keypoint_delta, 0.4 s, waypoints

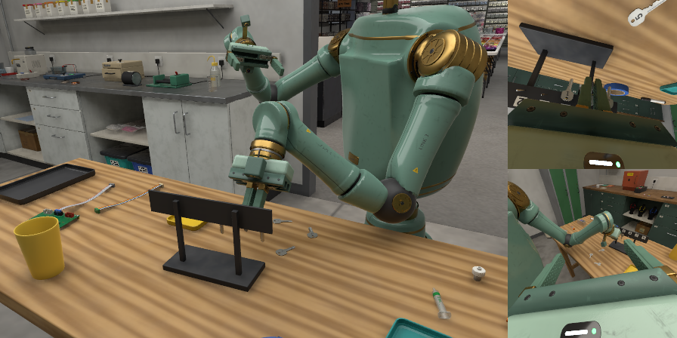R 9 109 1023, 26 27 -93, -93 -18 -32, 110. L -23 342 630, -28 76 -58, 90 1 -43, 6. Camera 436, -1 35 94, 100 4 0

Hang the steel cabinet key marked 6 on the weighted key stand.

R500500500 L498501492494500503505500498
